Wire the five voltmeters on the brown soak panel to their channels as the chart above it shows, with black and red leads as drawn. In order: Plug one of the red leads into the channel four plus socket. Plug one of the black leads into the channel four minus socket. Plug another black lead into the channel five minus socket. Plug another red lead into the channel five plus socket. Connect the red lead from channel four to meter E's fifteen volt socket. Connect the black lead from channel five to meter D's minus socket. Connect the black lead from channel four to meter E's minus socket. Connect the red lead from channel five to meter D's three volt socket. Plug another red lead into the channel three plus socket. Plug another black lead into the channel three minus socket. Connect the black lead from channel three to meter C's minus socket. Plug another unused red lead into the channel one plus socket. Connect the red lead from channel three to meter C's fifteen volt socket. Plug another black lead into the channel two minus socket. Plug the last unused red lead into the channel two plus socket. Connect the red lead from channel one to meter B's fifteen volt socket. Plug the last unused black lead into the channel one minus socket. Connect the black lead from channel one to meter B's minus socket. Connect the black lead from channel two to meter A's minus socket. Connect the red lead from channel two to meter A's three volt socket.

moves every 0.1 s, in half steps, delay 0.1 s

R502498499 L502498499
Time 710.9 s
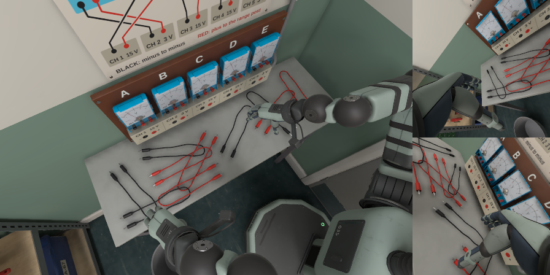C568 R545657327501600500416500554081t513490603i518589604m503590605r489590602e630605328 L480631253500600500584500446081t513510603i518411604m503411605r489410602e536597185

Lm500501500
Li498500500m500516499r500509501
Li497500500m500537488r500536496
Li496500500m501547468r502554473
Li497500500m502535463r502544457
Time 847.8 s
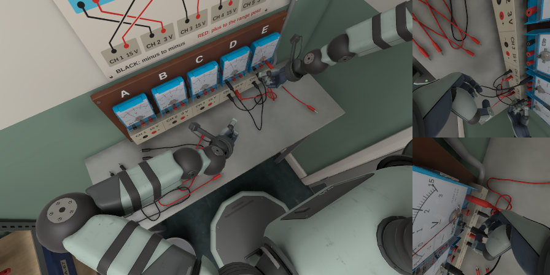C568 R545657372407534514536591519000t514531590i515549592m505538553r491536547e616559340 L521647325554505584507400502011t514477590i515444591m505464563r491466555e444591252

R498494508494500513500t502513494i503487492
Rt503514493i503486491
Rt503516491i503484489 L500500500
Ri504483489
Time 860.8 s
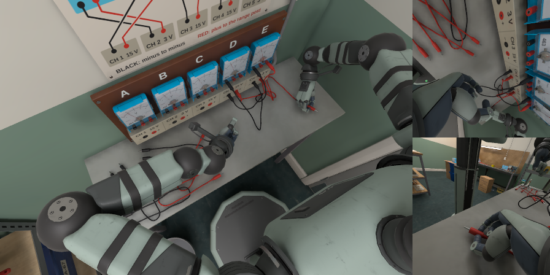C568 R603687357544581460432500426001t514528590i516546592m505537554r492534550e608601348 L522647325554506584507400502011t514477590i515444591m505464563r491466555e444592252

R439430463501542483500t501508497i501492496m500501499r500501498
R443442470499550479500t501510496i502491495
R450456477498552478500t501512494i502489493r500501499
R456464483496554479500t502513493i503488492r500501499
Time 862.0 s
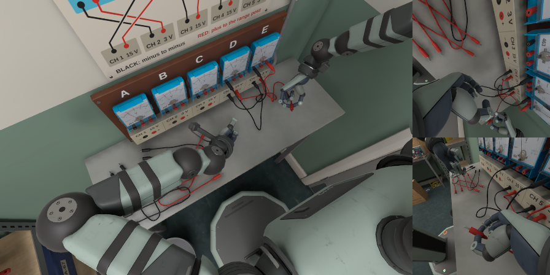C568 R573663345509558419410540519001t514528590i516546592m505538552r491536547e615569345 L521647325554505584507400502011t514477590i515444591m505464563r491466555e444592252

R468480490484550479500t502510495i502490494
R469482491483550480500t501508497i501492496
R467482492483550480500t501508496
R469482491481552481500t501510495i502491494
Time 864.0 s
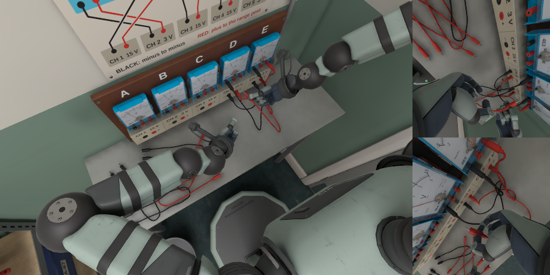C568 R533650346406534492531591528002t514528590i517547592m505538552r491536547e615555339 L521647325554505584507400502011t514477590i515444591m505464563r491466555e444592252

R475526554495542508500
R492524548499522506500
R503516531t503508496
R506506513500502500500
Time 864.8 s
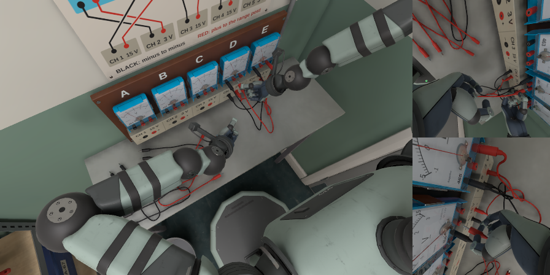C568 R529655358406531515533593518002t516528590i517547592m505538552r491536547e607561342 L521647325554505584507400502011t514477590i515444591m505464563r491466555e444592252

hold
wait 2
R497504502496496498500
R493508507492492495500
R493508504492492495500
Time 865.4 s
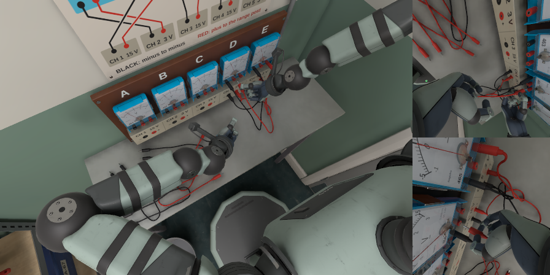C568 R528655358406531513533593518002t516528590i517547592m505538552r491536547e607561342 L521647325554505584507400502011t514477590i515444591m505464563r491466555e444592252

R497504502
R500500500497500499500
hold
R501498497500500500500
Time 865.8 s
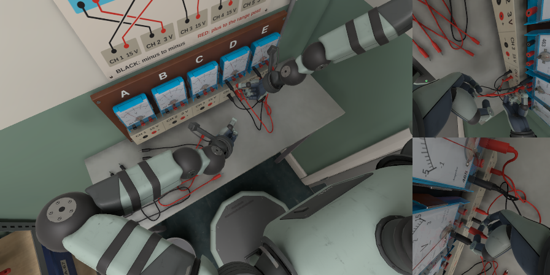C568 R527657359406534509535593515002t516528590i517547592m505538552r491536547e606562342 L521647325554505584507400502011t514477590i515444591m505464563r491466555e444592252

hold
hold
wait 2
R499498503
R498496508
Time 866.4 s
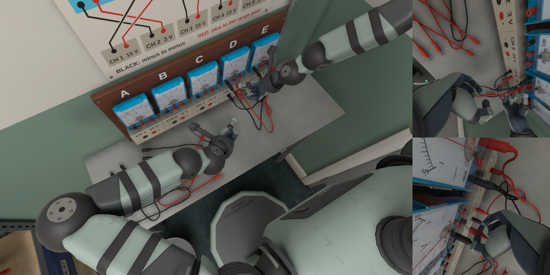C568 R527657359406534509535593515002t516528590i517547592m505538552r491536547e606562342 L521647325554505584507400502011t514477590i515444591m505464563r491466555e444592252

R496496509504502495500
R498496508505502492500
R497494507501504502500
R498494508495506515500t502509496i500491495
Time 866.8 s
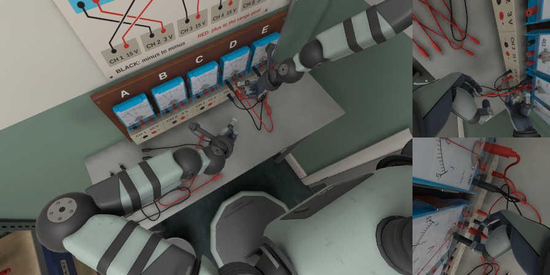C568 R527656361407536510538591516002t515528590i517547592m505538552r491536547e604560342 L521647325554505584507400502011t514477590i515444591m505464563r491466555e444592252

Rt502511495i501489493
R502496506499502506500t502513494i501488492
Rt503514493i503487492
Rt503516492i503486491
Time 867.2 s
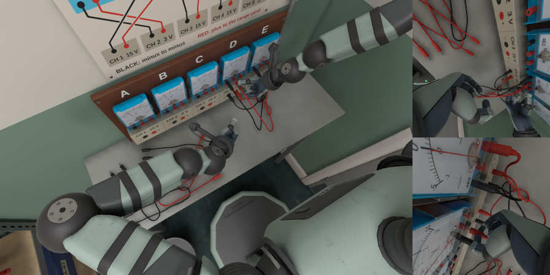C568 R527656362405530512532594513002t515528590i516547592m505538552r491536547e607563343 L521647325554505584507400502011t514477590i515444591m505464563r491466555e444592252

R498498504499500503500t502518490i503483488
R496496509498502508500
R495494515497504511500
R493494516502504499500
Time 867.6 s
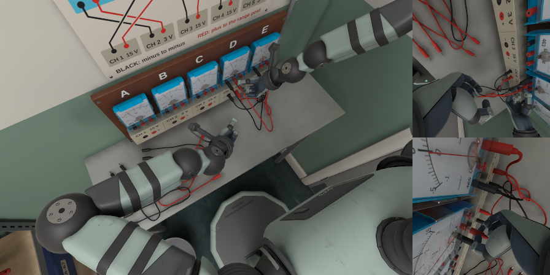C568 R526656363405528512529595512001t514529590i516547592m505538552r491536547e608563343 L521647325554505584507400502011t514477590i515444591m505464563r491466555e444592252

R492492517509502485500
R490490518515500479500
R488490522516500480500
R488492522505502497500
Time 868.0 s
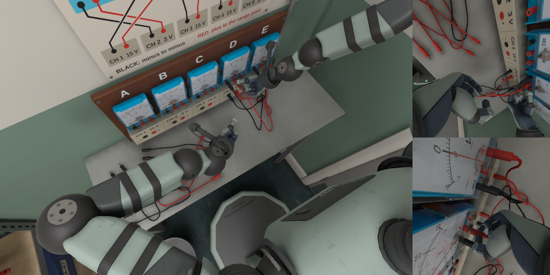C568 R526656364408537514539591517001t512529590i516547592m505538552r491536547e603561342 L521647325554505584507400502011t514477590i515444591m505464563r491466555e444592252

R488492522496502512500
R493494516495500515500
hold
R493492516502502503500
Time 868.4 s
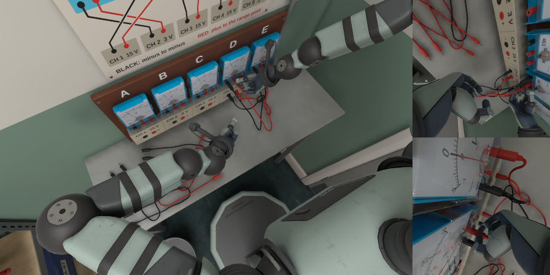C568 R525656365407534513535592514001t511529590i516547592m505538552r491536547e603562342 L522647325554505584507400502011t514477590i515444591m505464563r491466555e444592252

hold
hold
R495494508 L493506500502504506500
R500496500t505512494i503488492m500500503r500500502 L485512498501508516500
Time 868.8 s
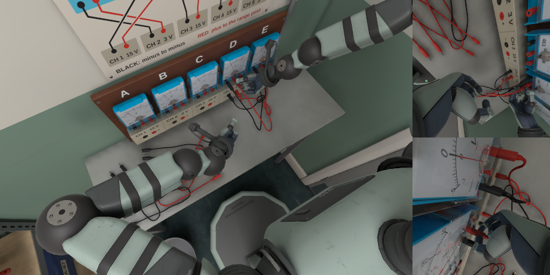C568 R525656365407534514536592514001t511529590i516547592m505538552r491536547e604562343 L521647325554505584507400502011t514477590i515444591m505464563r491466555e444592252

R502498496t503503498i500498497m500498506r500498505 L476518496503512527500
R504498495t503497500i500506499m500499506r500499506 L474520493502516534500
R506498494t502496501i499507500 L473520491503518538500
R510496494t502496501i499506501m500500502r500499505 L474518493502518541500
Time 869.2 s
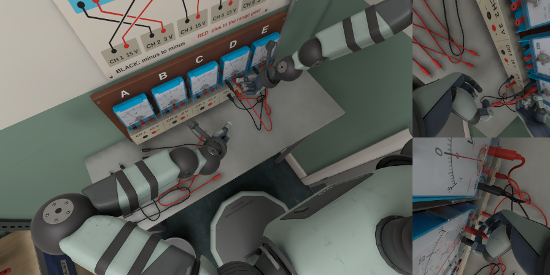C568 R526656365407533515535593515004t514527590i515550591m505536558r492534552e604562343 L516652324560516579527404499011t514477590i515444591m505464563r491466555e444590251

R518494491m500500504 L475520494501518539500
R527490490t500498500 L476520496503518538500
R541488483t500498500i500502500 L475520494503518538500
R555482479502498499500t499498500 L475518494503516538500
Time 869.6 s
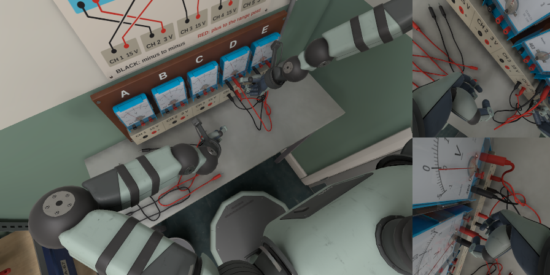C568 R530654363407533515535593515009t515524590i514555592m505536562r492533556e608560342 L511657323563532571553415491011t514477590i515444591m505464563r491466555e445586254

R566474470504492495500 L478518495503516538500e509496518
R574468463508486490500 L480520494501518539500e509500522
R572462464514478482500 L478522495501518539500e510502520
R568460469522470474500 L476522496503518538500e509500522
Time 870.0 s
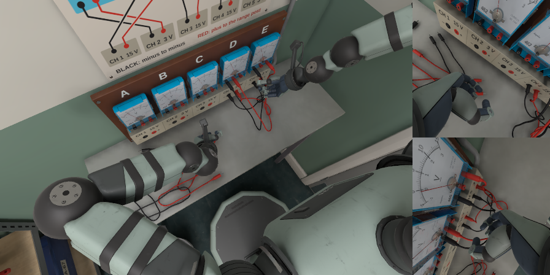C568 R544649357408537509538590521012t514522591i514557592m505536562r492533556e620555338 L506661322560548564573434482011t514477590i515444591m505464563r491466555e447585257

R558460475522464472500 L476522496503518538500
R551460480522464472500 L477522493503518538500
R549462483524464471500 L478522495503518538500
R547462485524466471500e513460454 L481524496503516538500
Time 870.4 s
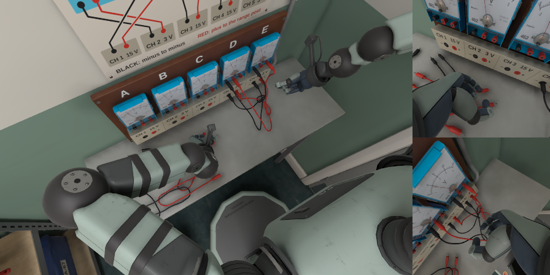C568 R556641352416554495546576546012t514522591i514557592m505536562r492533556e628544328 L501667321552563557585457470011t514477590i515444591m505464563r491466555e449585261

R544462484522466472500e513464454 L479524497504516540500
R544464484522466472500e508464452 L481526496503518538500
R543464485522464472500e504464450 L480530498503518538500
R538464485523466473500e506470454 L480534498502516537500
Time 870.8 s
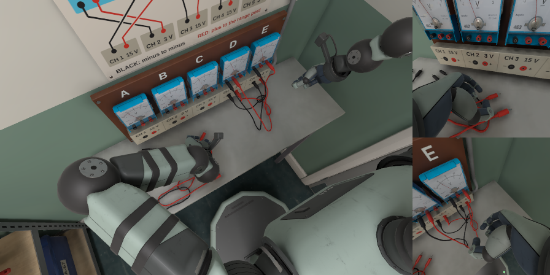C568 R566634348432572486546557569012t514522591i514557592m505536562r492533556e631536317 L496673321540575553589482458011t514477590i515444591m505464563r491466555e452586266

R529472489518474479500e526496477 L487534501502512529500
R520480494510484486500e542522502 L493530504503508519500
R512490497505492492500e530524510 L498518504501504509500
L498504501499502503500
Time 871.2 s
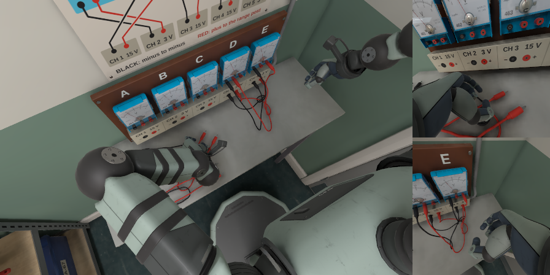C568 R572629347445582484539543581012t514522591i514557592m505536562r492533556e636535311 L493680321529581551587500451011t514477590i515444591m505464563r491466555e457589272

hold
L500498496
hold
hold
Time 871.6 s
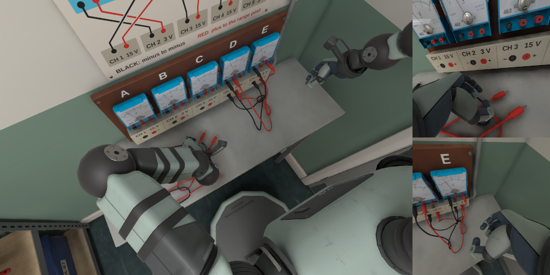C568 R572629347446582484539542582012t514522591i514557592m505536562r492533556e638536312 L493680321529581551587500450011t514477590i515444591m505464563r491466555e457589272

L509520525503498501500
L514538548503496501500
L514542541
L507534519
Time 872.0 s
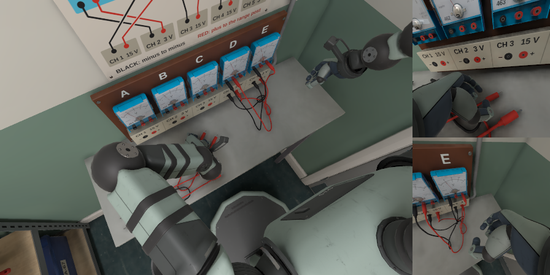C568 R573629347446582484539542582012t514522591i514557592m505536562r492533556e638536312 L495685328528580552588501452011t514477590i515444591m505464563r491466555e460593275

L505524504
L501514497
hold
L501506497
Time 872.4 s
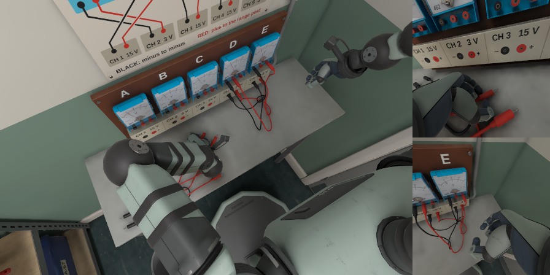C568 R573629347446582484539542582012t514522591i514557592m505536562r492533556e638536312 L495689330528580553588501452011t515477590i515444591m505464563r491466555e463596278

hold
hold
Lr501500502
hold
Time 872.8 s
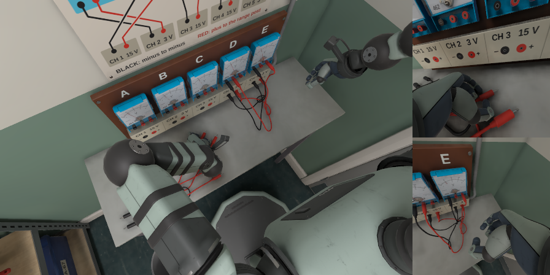C568 R573629347445582484539542582012t514522591i514557592m505536562r492533556e638536312 L495689330528581552588501452011t515477590i515444591m505464563r491466554e463597278

hold
L504504495
L506504494t500499500i500501500
L506504494t500495500i500505500r500500501
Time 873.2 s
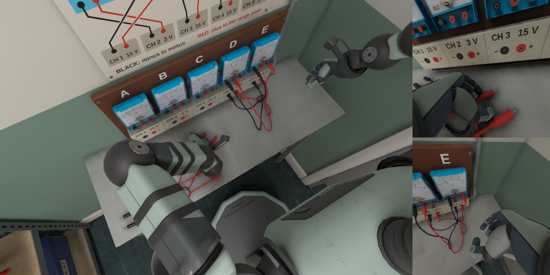C568 R573629347446582484539542582012t514522591i514557592m505536562r492533556e638536312 L495689330528581552588501452011t515477590i515444591m505464563r492466555e463597278

hold
Li501505500
Li501505500
Lt500504500i501505500
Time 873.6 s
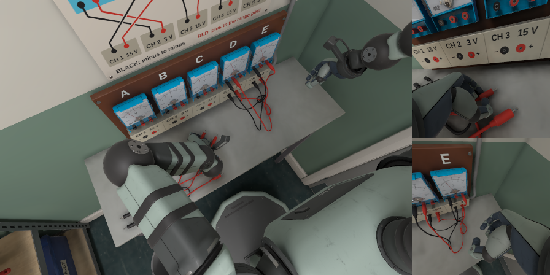C568 R573629347446582484539542582012t514522591i514557592m505536562r492533556e638536312 L495689329528581552588501452004t515473590i515449591m505464563r492466555e463597278

Li500505500
Lt500500499i500501499m500500499
Lt500495499i500503498m500500498r500500498
Lt501491498i501504497m500500497
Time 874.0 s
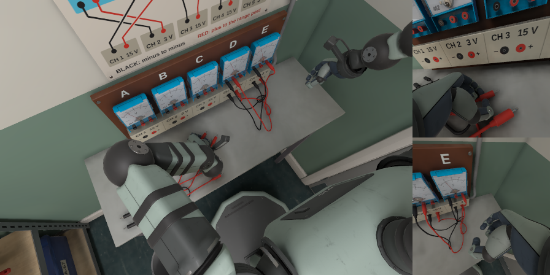C568 R573629347446582484539542582012t514522591i514557592m505536562r492533556e638536312 L495689329528581552588501452005t515475590i516453591m505464562r492466555e463597278

Lm500500497r500500498
Li501505498m500500497r500500498
Lt500493497m500500497r500500498
Li501506497r500500498
